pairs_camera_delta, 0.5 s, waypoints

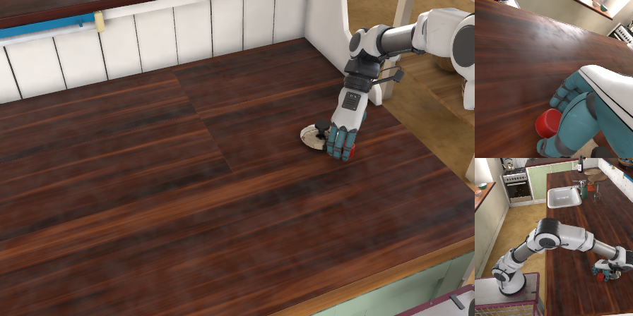R 262 -26 1226, 0 74 67, -44 60 -67, 52, tips 15 13 125, 21 80 125, 4 80 126, -12 81 122. Camera 828, 0 -74 -67

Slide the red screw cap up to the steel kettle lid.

position x=+0 y=+0 z=+0 rotation rx=+0.0 ry=+0.3 rz=+0.2 grip=-16 thumb thumb_x=+0 thumb_y=+7 thumb_z=+0 index index_x=+0 index_y=-8 index_z=+0 middle middle_x=+0 middle_y=-8 middle_z=+0 ring ring_x=+0 ring_y=-11 ring_z=+0
